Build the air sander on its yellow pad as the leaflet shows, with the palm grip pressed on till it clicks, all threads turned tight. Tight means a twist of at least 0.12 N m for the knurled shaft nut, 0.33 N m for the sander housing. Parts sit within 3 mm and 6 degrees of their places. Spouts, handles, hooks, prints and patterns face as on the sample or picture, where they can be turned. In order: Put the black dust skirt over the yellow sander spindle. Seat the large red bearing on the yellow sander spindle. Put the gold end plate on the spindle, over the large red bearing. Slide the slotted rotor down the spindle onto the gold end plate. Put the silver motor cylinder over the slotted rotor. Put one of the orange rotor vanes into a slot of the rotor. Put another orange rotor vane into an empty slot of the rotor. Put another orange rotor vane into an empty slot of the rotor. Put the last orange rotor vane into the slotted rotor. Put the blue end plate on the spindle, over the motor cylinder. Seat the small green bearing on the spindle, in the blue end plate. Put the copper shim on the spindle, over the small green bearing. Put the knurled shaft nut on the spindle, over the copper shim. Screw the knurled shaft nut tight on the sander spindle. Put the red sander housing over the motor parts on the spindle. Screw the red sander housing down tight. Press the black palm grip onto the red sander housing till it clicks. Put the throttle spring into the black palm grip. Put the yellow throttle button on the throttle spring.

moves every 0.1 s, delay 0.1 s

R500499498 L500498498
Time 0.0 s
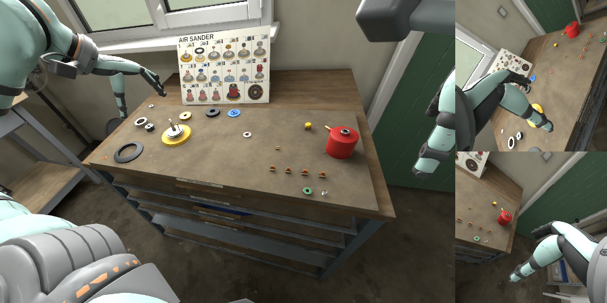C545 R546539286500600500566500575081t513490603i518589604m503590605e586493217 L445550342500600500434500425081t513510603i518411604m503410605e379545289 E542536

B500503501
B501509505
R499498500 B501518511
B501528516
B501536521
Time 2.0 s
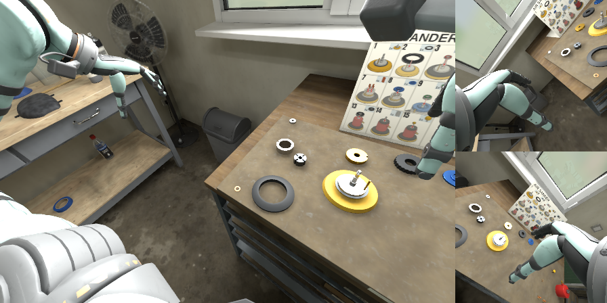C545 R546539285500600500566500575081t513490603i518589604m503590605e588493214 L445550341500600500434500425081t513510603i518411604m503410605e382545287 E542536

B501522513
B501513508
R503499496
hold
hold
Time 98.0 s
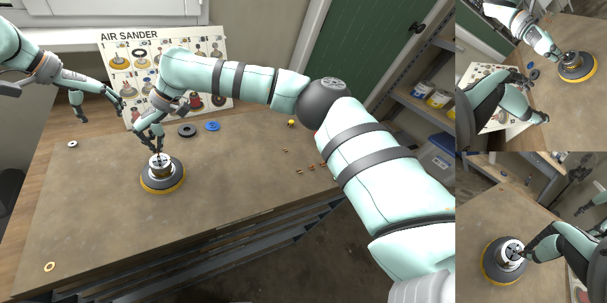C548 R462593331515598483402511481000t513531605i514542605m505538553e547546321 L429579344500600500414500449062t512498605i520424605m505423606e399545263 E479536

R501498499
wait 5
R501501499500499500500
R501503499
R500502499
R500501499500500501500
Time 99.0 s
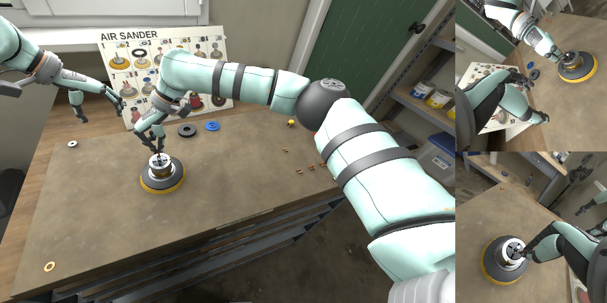C548 R462594331515597483403511480000t513532605i514542605m505538553e547547321 L429579344500600500414500449062t512498605i520424605m505423606e399545263 E479536

R500501499
R499500499
R499499499501500501500
R500499499502500503500
R502499498505500507500e512502501
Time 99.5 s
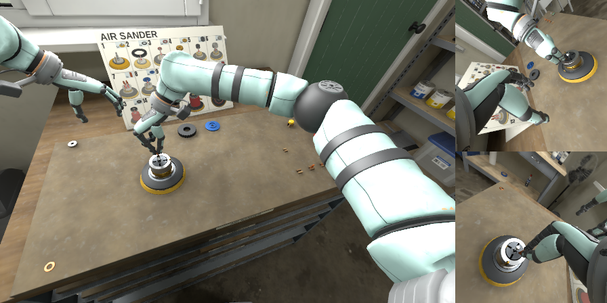C548 R461595331513598484403510480000t513532605i514542605m505538553e546548321 L429579344500600500414500449062t512498605i520424605m505423606e399545263 E479536

R505499497507500511500
R506499496508500513500
R506499496507500513500
R504499497504500508500
hold
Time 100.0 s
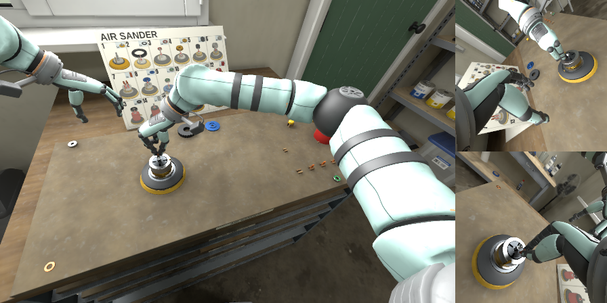C548 R462595331494600496402493480000t513532604i514543605m505538553e558550321 L429579344500600500414500449062t512498605i520424605m505423606e399545263 E479536

hold
hold
hold
R501501499
R500503499
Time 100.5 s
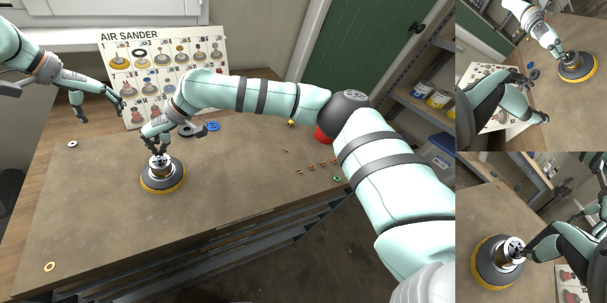C548 R463595330492600497402491480000t513532604i514543605m505538553e559551321 L429579344500600500414500449062t512498605i520424605m505423606e399545263 E479536

R500502499
hold
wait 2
Rt501506498i500497499
Rt500499500i500501500
hold
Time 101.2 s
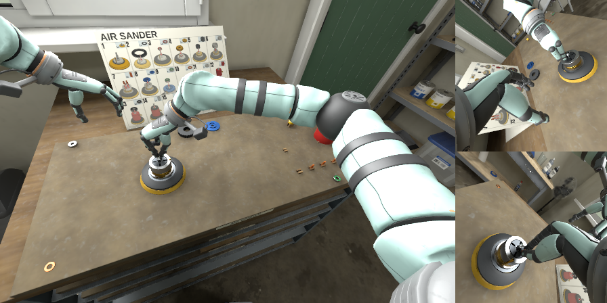C548 R462596331492600497402491480000t513532604i514543605m505538553e559552321 L429579344500600500414500449062t512498605i520424605m505423606e399545263 E479536

Rt500499500i499502501
Rt500499500i499503501
Rt500498500i499504501
Rt500494500i499508500m500499503
Rt500496500i499507500m500499506
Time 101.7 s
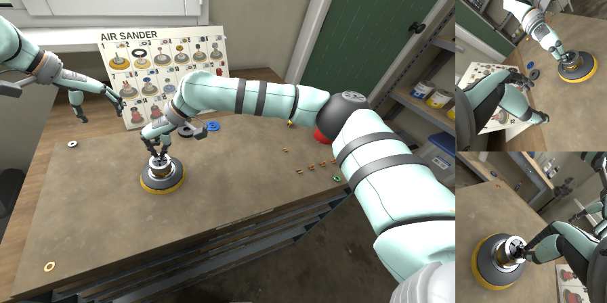C548 R462596331492600497402491480000t512529605i513546606m505538553e559552321 L429579344500600500414500449062t512498605i520424605m505423606e399545263 E479536

Ri499505499m500499506
Ri500504499m500500505
Rt500498500m500500504
Rm500500502
Rm500500501
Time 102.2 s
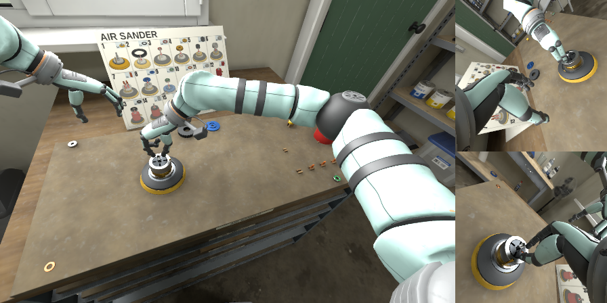C548 R462596331492600497402491480006t512526605i513551606m505537561e559552321 L429579344500600500414500449062t512498605i520424605m505423606e399545263 E479536

hold
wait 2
R501492499t501499500
R503485499501501500500
R514479499501504500500t500502500
R526477500500508500500
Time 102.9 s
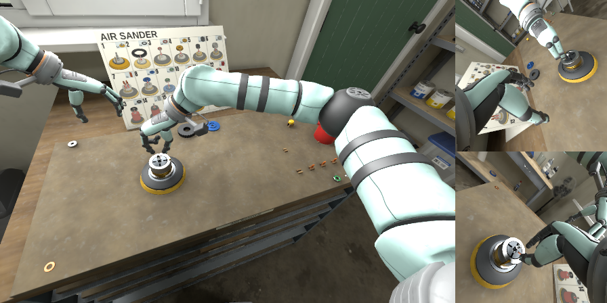C548 R464592330492600498402492482008t513524605i513552606m505537562e560550321 L429579344500600500414500449062t512498605i520424605m505423606e399545263 E479536

R539480502500512500500
R548486503500514500500
R552491503499516500500e548485484
R552493503499517500500e548483479
R550495503500518499500e543486477
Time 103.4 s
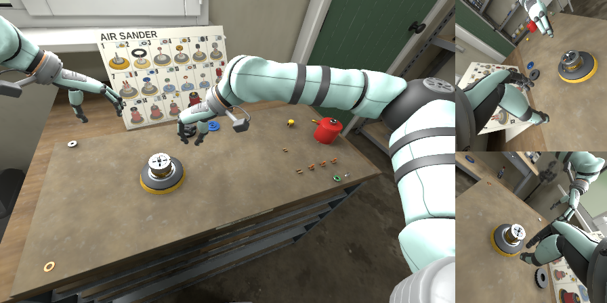C548 R487585333491600500401491508006t513526605i513552606m505537562e583541316 L429579344500600500414500449062t512498605i520424605m505423606e398545263 E479536

R549497503500518499500
R547499503500518499500
R546499503500518499500
R545500502500518500500
R545501502500518500500
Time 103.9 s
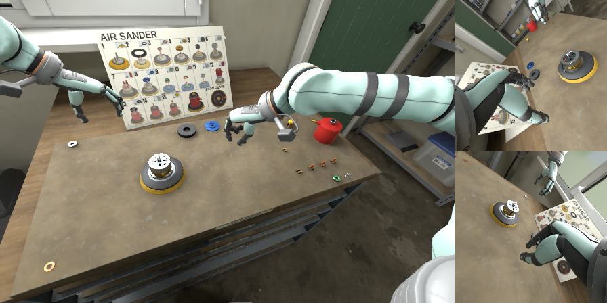C548 R514584335492600503409491541006t513526605i513552606m505537562e605534301 L429579344500600500414500449062t512498605i520424605m505423606e398546263 E479536

R545501503499518499500
R545502503500518499500
R545503502500518499500
R545504502500518499500
R547505503500518499500
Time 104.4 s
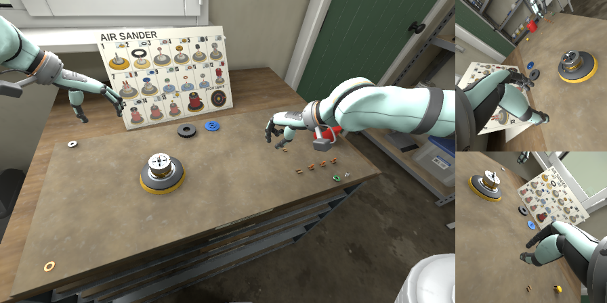C548 R539586337493600506429491570006t513526605i513552606m505537562e619528281 L429579344500600500414500449062t512498605i520424605m505423606e398546263 E479536

R549507503500518499500
R550509503500518499500
R549512503500516499500
R545516503500514499500e504498486
R538518502500512500500
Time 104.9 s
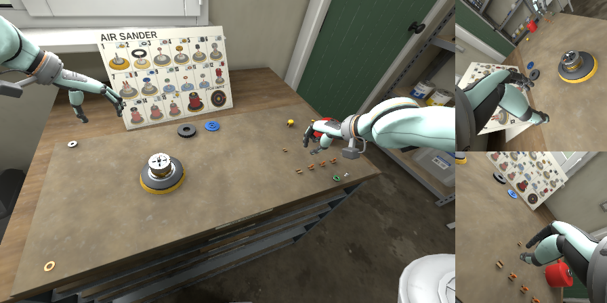C548 R567593340496600507456492589006t513526605i513552606m505537562e623522265 L429579344500600500414500449062t512498605i520424605m505423606e398546263 E479536

R523516501500507500500
R509514500500504499500
R502507499
hold
hold
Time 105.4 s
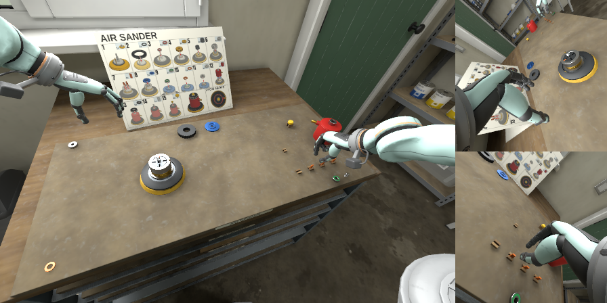C548 R575601341497600508465492593006t513526605i513552606m505537562e624523263 L428579345500600500414500449062t512498605i520424605m505423606e398546263 E479536

hold
hold
R498498499
hold
hold
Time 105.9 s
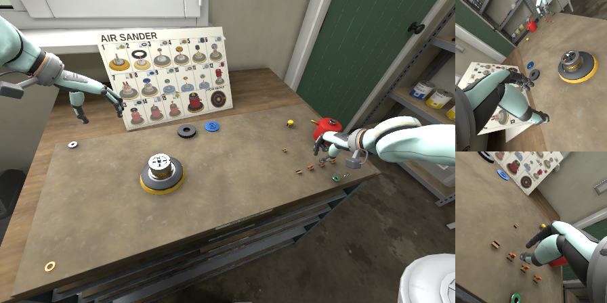C548 R575600341497600508465492593006t513526605i513552606m505537562e624523264 L428579345500600500414500449062t512498605i520424605m505423606e398546263 E479536

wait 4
R499504499
R499510499
R500515498
R499517498
R499514499
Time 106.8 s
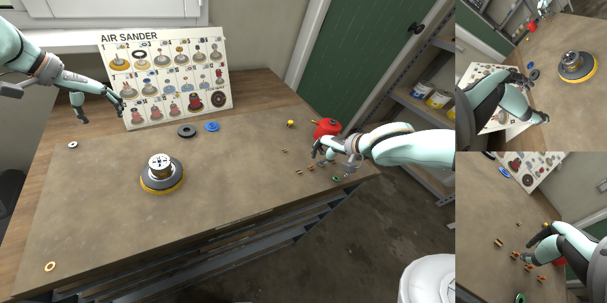C548 R575605341497600508465492593006t513526605i513552606m505537562e624524266 L428579345500600500414500449062t512498605i520424605m505423606e398546264 E479536

R499510499
R500504498
hold
hold
hold
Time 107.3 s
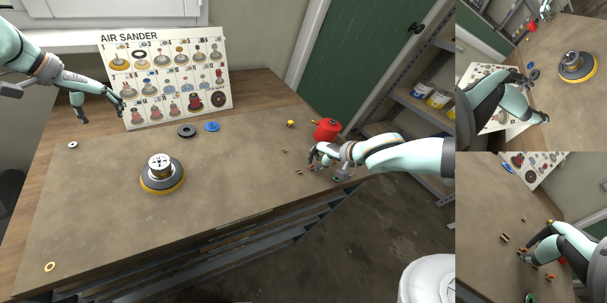C548 R575610341497600508465492593006t513526605i513552606m505537562e624526269 L428579345500600500414500449062t512498605i520424605m505423606e398546263 E479536

Rt500503500i500496500
Rt500505500i500494500
Rt500505500i501493500
Rt500505500i501493499
Rt500505500
Ri500498500
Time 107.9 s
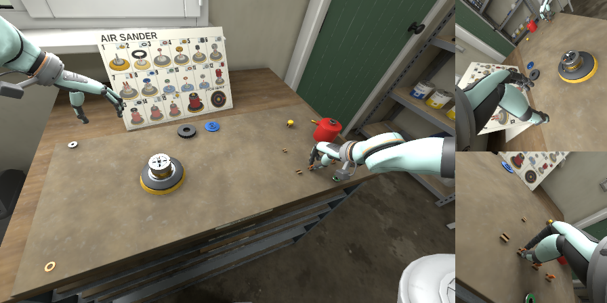C548 R575610341497600508465492593000t513531605i514545606m505537562e624526269 L428579345500600500414500449062t512498605i520424605m505423606e398546263 E479536

Rt500504498i501495498
Rt501507497i502490497m500500498
Rt501509496i502489495m500500497
R499498499i502489496
R499493499t501510497m500500497
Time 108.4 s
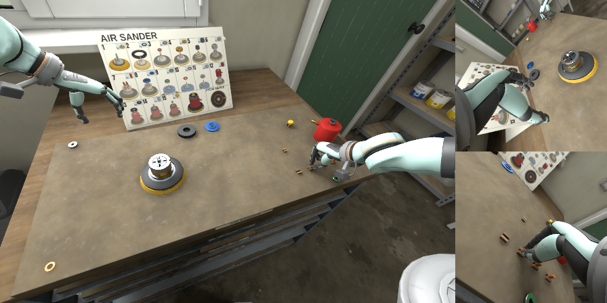C548 R575610341497600508465492593000t513533604i514544606m505537560e624526269 L428579345500600500414500449062t512498605i520424605m505423606e398546263 E479536

R498487498500499500500
R494480497500497500500m500500497
R486474497500494499500
R472473495500490498500
R459473493499487498500m500500498
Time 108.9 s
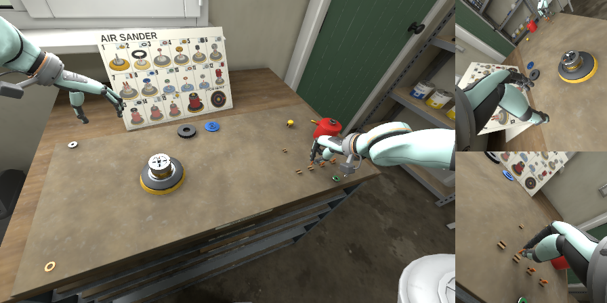C548 R572602340498600507460492592000t513533604i516544606m505537556e623523266 L428579345500600500414500449062t512498605i520424605m505423606e398546264 E479536

R452476492499485497500
R450480492500483497500
R451483492500482498500t502509497m500501498
R452485492500481498500
R453487492500481497500
